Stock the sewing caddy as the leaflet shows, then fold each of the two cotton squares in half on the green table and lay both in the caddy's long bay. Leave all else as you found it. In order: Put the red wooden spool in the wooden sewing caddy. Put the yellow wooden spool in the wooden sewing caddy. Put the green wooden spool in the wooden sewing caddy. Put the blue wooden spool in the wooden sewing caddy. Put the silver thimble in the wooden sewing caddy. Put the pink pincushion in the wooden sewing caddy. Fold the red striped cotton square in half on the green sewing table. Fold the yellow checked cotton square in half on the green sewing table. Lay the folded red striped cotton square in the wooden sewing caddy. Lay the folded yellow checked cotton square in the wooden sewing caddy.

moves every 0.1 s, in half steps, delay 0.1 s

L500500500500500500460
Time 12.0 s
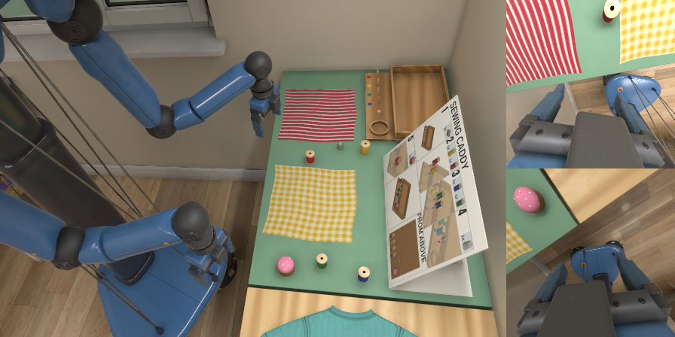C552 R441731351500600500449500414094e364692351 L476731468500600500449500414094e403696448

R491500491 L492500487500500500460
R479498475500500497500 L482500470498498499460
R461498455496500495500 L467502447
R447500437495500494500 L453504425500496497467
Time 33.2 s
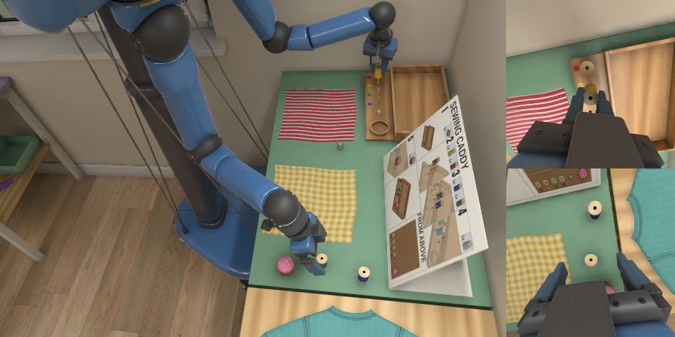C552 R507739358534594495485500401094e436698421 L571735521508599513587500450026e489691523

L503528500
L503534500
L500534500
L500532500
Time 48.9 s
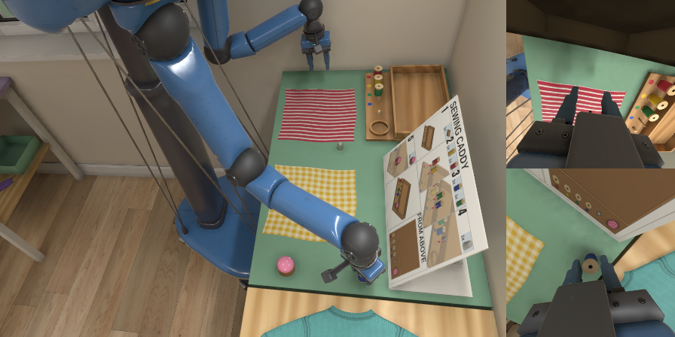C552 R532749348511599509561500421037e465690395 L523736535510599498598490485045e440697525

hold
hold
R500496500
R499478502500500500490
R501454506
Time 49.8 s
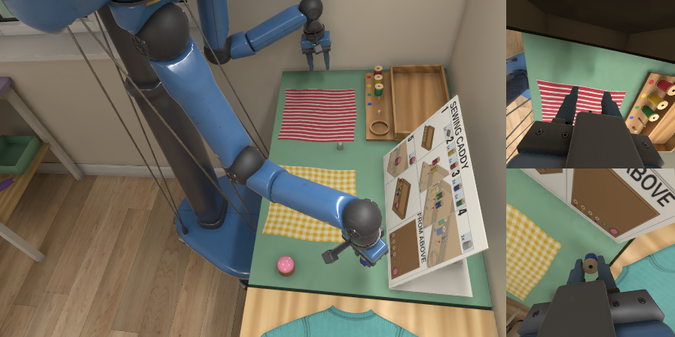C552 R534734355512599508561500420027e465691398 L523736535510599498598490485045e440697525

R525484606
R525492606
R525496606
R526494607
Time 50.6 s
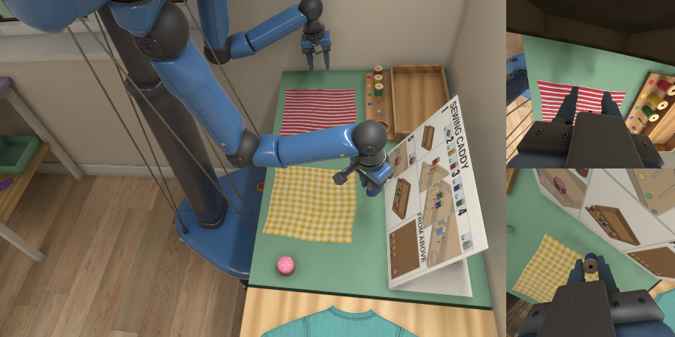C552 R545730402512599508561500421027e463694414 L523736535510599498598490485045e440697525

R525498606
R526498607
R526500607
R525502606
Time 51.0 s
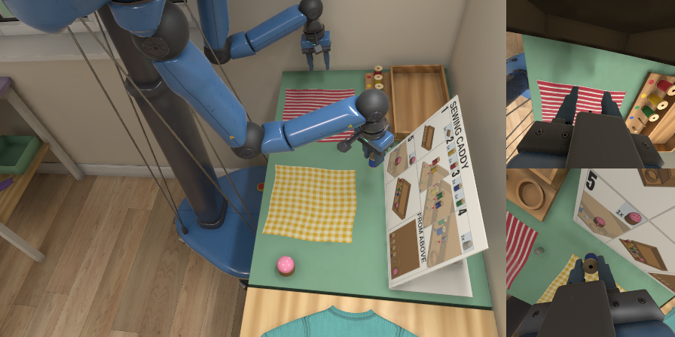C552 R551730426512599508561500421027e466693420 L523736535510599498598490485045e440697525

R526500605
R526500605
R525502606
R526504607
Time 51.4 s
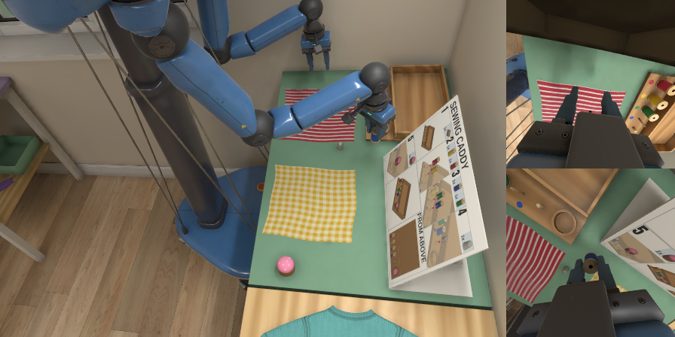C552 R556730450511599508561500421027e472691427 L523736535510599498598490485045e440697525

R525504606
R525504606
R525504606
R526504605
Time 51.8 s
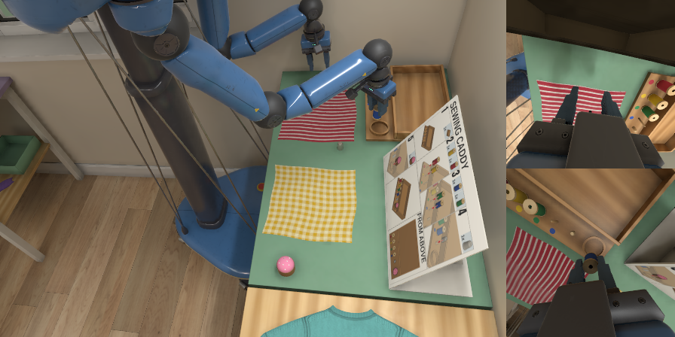C552 R562731474511599508561500421027e481685437 L523736535510599498598490485045e440697525

R525504602
R523504595
R517512569
R509520539
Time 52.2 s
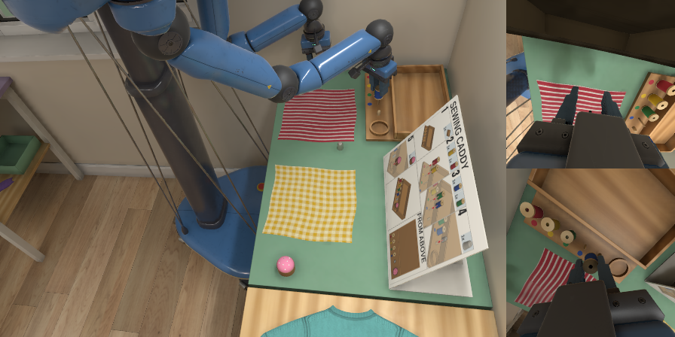C552 R567733495511599508561500421027e490675450 L523736535510599498598490485045e440697525

R504516515
hold
hold
hold
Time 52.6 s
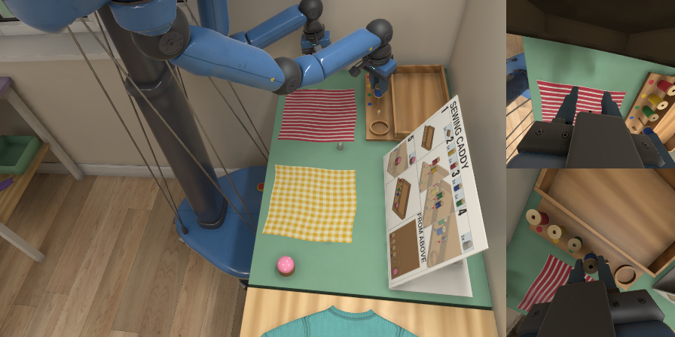C552 R568736499512599509561500421027e492672453 L523736535510599498598490485045e440697525

R502512497
R505526496
R504532498
R501534498
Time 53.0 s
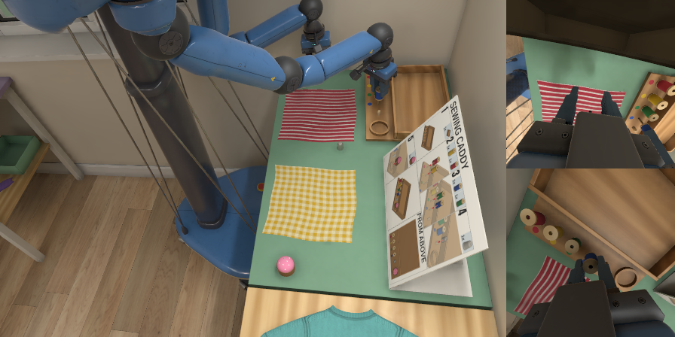C552 R568739498512599509561500421027e493671453 L523736535510599498598490485045e440697525

R498532499
R498528499
R500516500
hold
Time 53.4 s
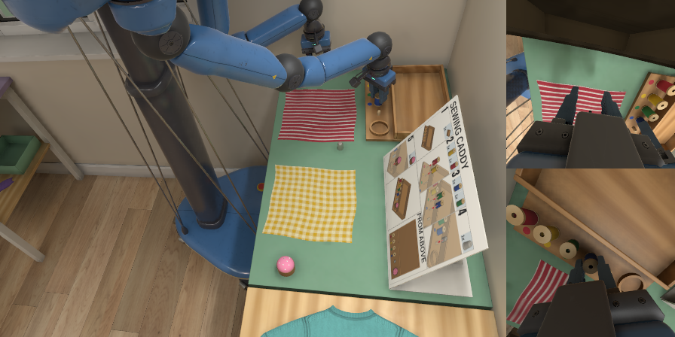C552 R568746498512599509561500421027e494670454 L523736535510599498598490485045e440697525

hold
R500500497500500500515
hold
hold
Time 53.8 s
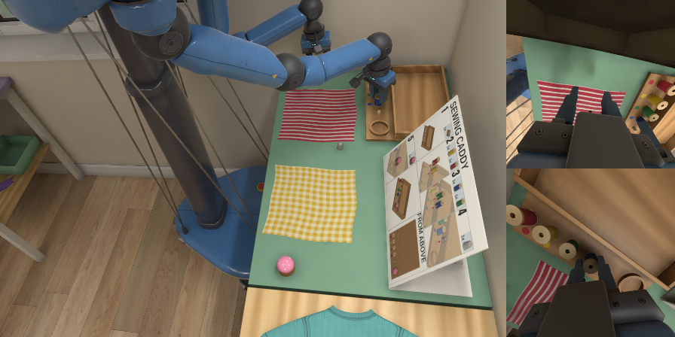C552 R568746498512599509561500421027e494670454 L523736535510599498598490485045e440697525

hold
R500500500
hold
R499496502
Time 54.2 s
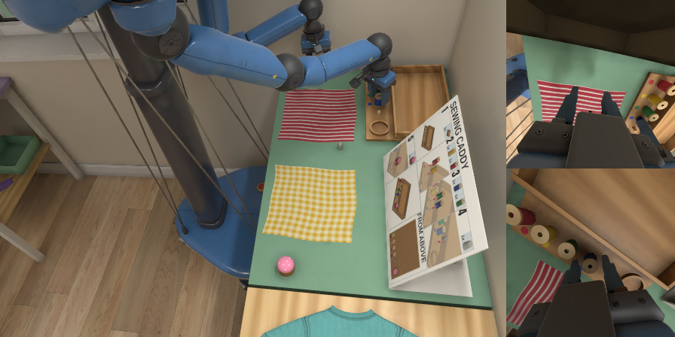C552 R568746498512599509561500421042e494670454 L523736535510599498598490485045e440697525

R500478500
R497460498
R479454478
R458458453
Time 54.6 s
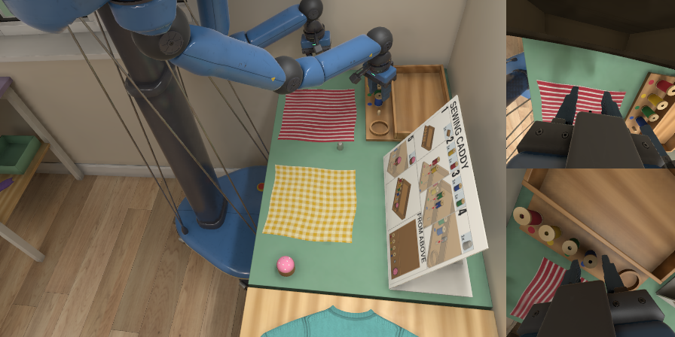C552 R568740498512599509561500421042e493671453 L523737535510599498598490485045e440697525

R441472435
R433488425
R428498422
R428500422
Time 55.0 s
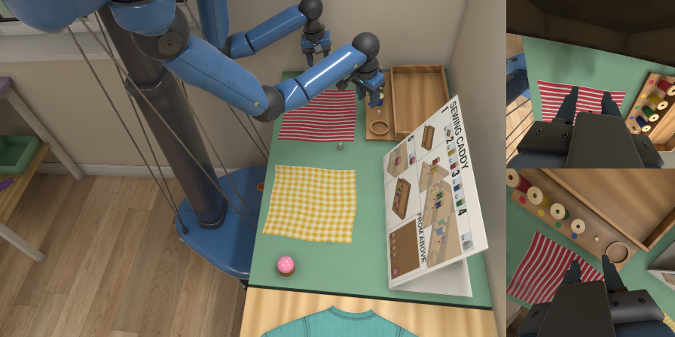C552 R555735483512599509561500421042e479685443 L523736535510599498598490485045e440697525

R428502422
R428504422
R430504426
R437506430500502500500
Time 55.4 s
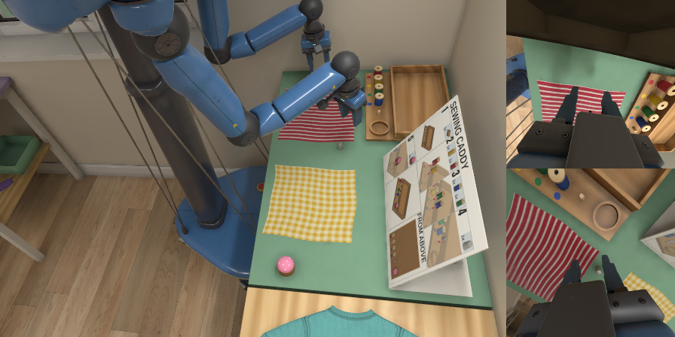C552 R539735466512599509561500421042e462694431 L523736535510599498598490485045e440697525

R454516450
R474524471
R491516489
hold
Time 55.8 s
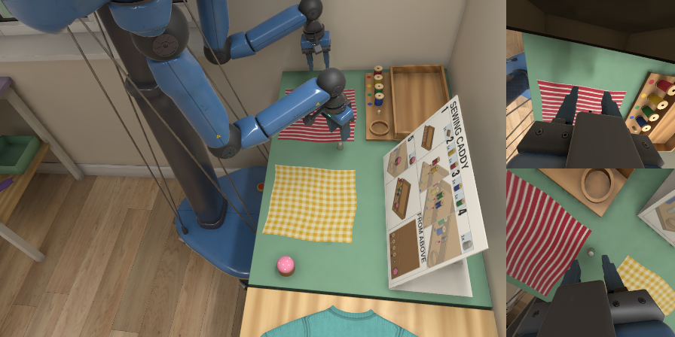C552 R530739456512599509560500420042e450697425 L523736535510599498598490485045e440697525

R500500500
hold
R500502500
R502520501
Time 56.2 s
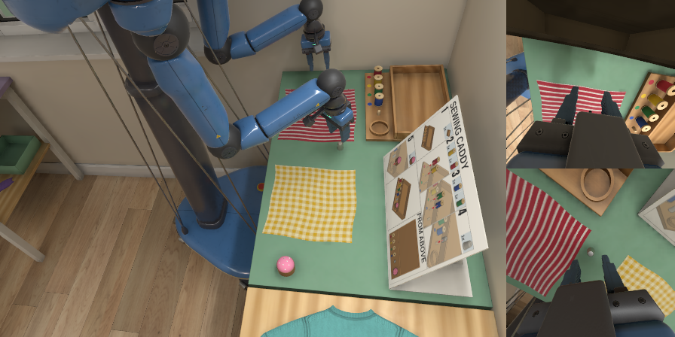C552 R530739456512599509560500420042e449697425 L523736535510599498598490485045e440697525

R503538502
R503548502
R502550504499500502500
R500546503
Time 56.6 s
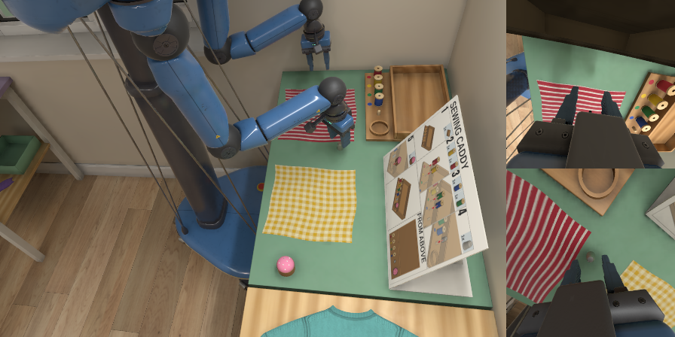C552 R531748457512599509560500420042e449697425 L523736535510599498598490485045e440697525

R500536500
R498518499
R500504500
hold
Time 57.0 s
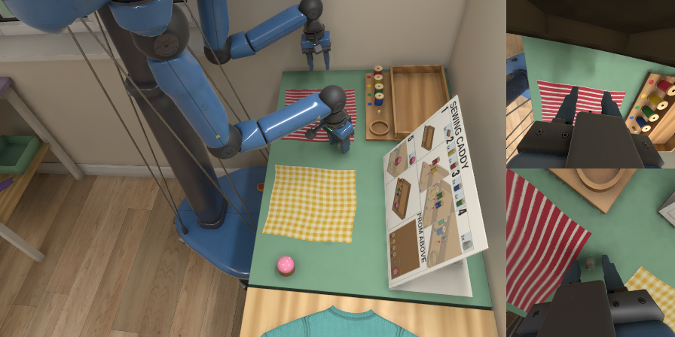C552 R531754457511599509560500420042e449697425 L523736535510599498598490485045e440697525

R500500500
R500500500500500500472
hold
hold
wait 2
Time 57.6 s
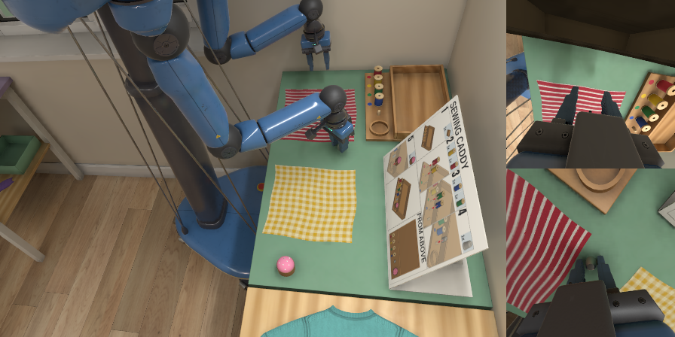C552 R531754457511599509560500420019e449697425 L523736535510599498598490485045e440697525

hold
R500496500500500500493
R500480500500500500504
R502458501
R509436509
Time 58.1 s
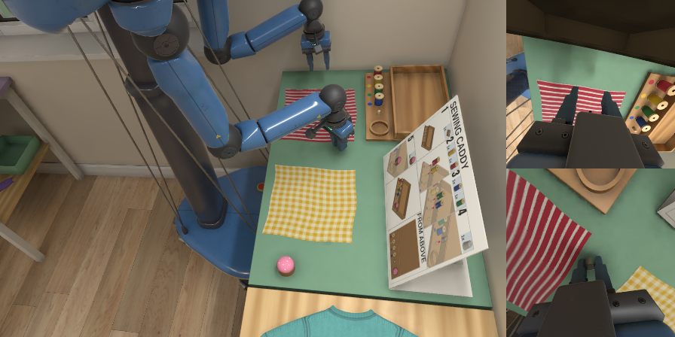C552 R531752457511599509560500420019e449697425 L523736535510599498598490485045e440697525

R522426518
R543440536
R563464553
R575484561
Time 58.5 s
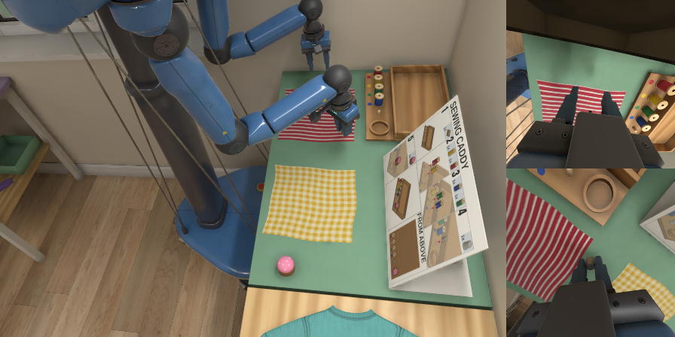C552 R536738461512599509560500420019e457696428 L523736535510599498598490485045e440697525

R578494566
R578498566
R575502564
R570514557
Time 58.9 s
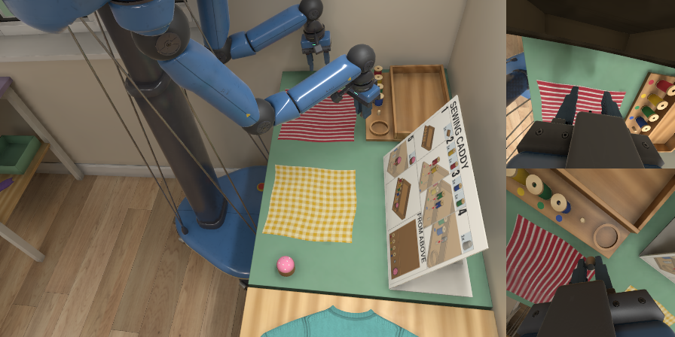C552 R551736474511599508560500420019e475688438 L523736535510599498598490485045e440697525

R560524550
R538532532
R516536512
R502524501
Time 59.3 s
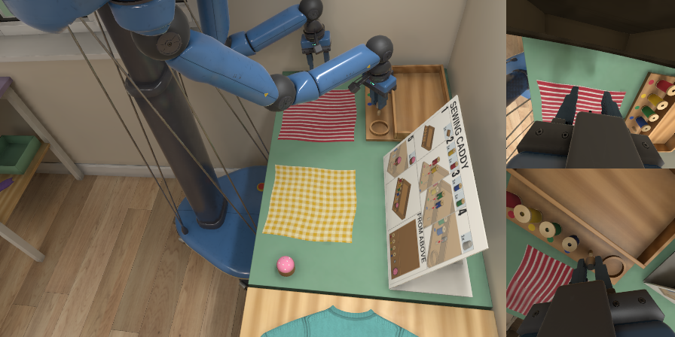C552 R566741486511599508560500420019e488678446 L523737535510599498598490485045e440697525

hold
hold
R500500500
R502502501
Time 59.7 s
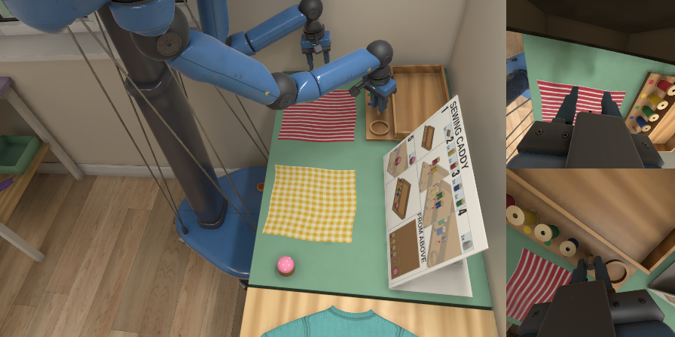C552 R566744486511599509560500420019e488678446 L523736535510599498598490485045e440697525

R502514501
R500524500
R498528499
R498526499
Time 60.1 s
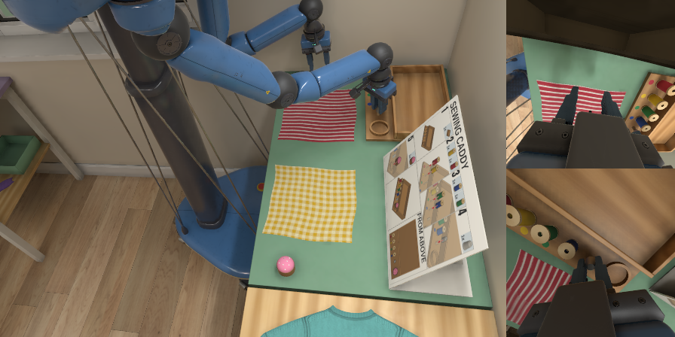C552 R567747487511599509560500420019e489677446 L523736535510599498598490485045e440697525

R500516500
R500504500
hold
hold
R500500500500500500533
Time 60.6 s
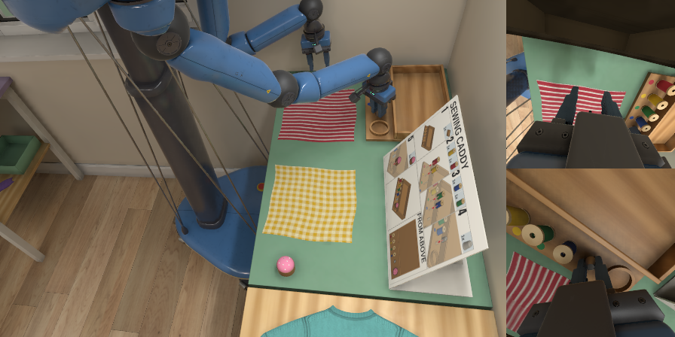C552 R566750487511599509560500420019e490677447 L523736535510599498598490485045e440697525

hold
hold
hold
hold
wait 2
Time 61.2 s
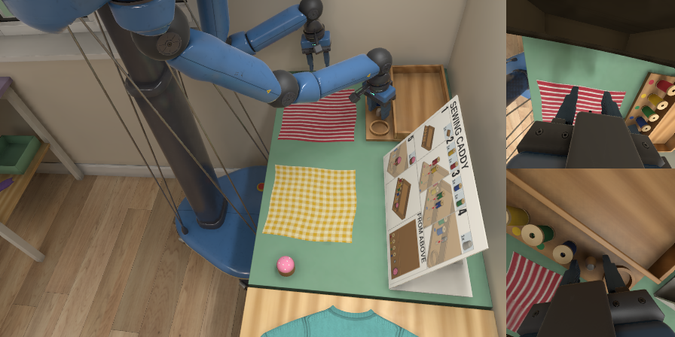C552 R566751487511599509560500420044e490677447 L523736535510599498598490485045e440697525

hold
R498486499
R500466500
R493446490
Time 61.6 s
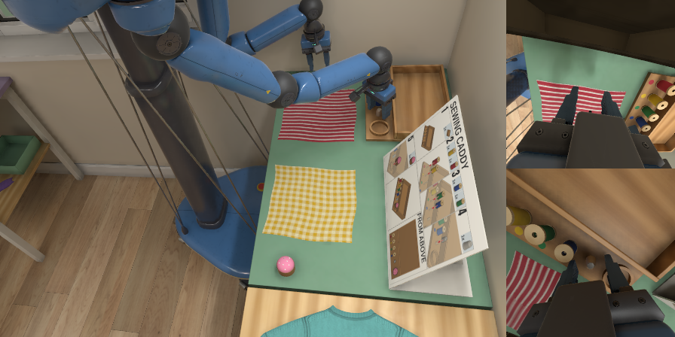C552 R566748486512599509560500420052e489677446 L523736535510599498598490485045e440697525

R481430472500502500500
R465440446500504500500
R451468423500506500500
R442488409500508500500
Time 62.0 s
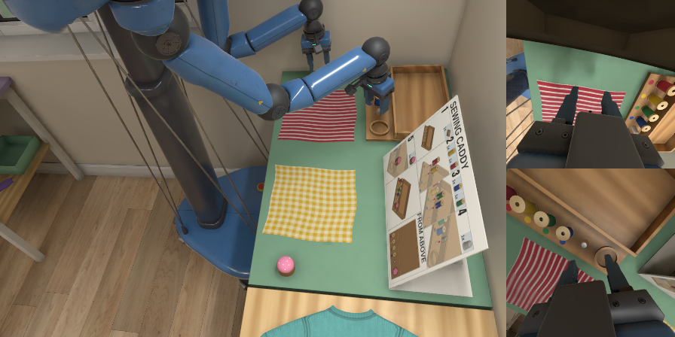C552 R563736480512599509559500419052e483683442 L523737535510599498598490485045e440697525

R440494405500508500500
R440496408500508500500
R440498408499510502500
R442498406499510502500
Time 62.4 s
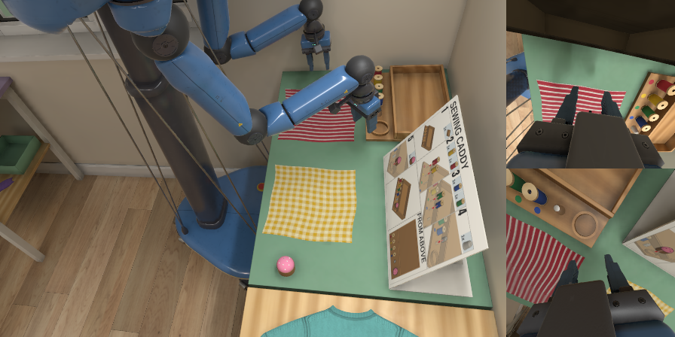C552 R548734458513599508553500415052e468692431 L523736535510599498598490485045e440697525

R442496406499508502500
R440496405500508500500
R439498407500508500500
R439500407499508502500
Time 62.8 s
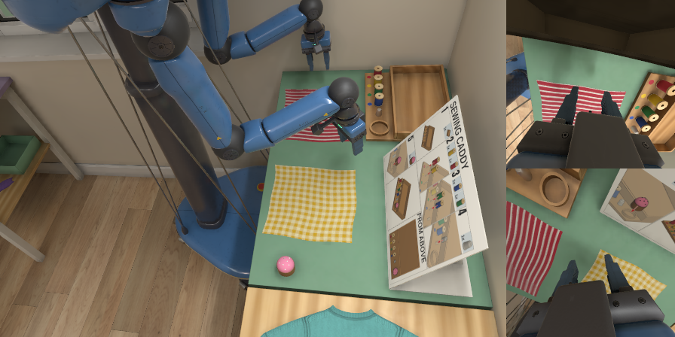C552 R535733437514599508548500412052e453697423 L523736535510599498598490485045e440697525

R440500408499508502500
R440502408499508502500
R442502406497508500500
R442502406498508499500
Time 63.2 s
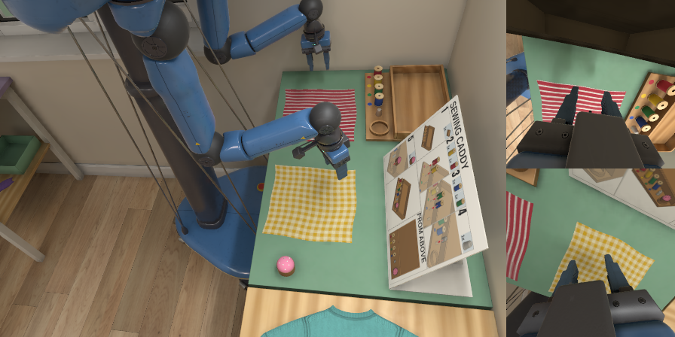C552 R522733417514599507542501409052e439698420 L523736535510599498598490485045e440697525

R440502408500508500500
R440504408499510502500
R442506406497510500500
R442506406497508500500
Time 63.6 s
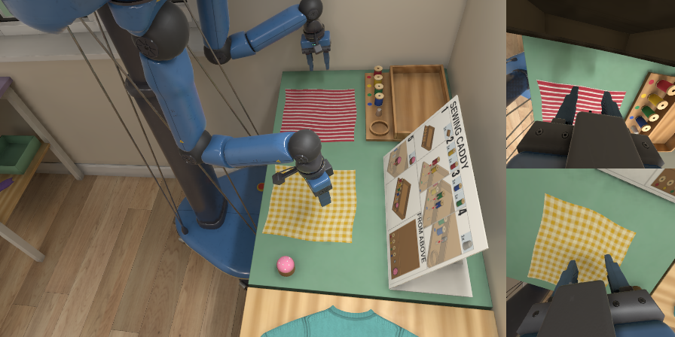C552 R509734397514599506536501407052e430698423 L523736535510599498598490485045e440697525

R440506405499508502500
R442506406499508502500
R442506406499508502500
R442506406499508502500
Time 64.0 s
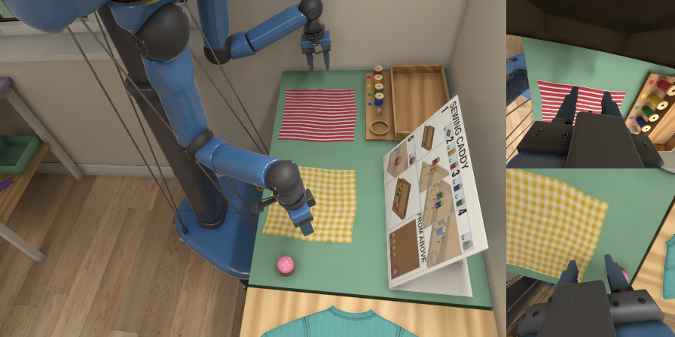C552 R496735377515599505531501405052e430698426 L523736535510599498598490485045e440697525

R444506410497508500500
R453512425498508499500
R469522451
R484522474499502502500
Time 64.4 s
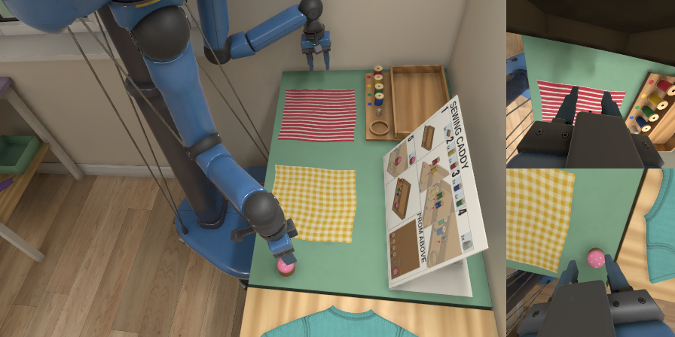C552 R485737359516599505525500403052e435698424 L523736535510599498598490485045e440697525

hold
hold
hold
R498508499499500502516
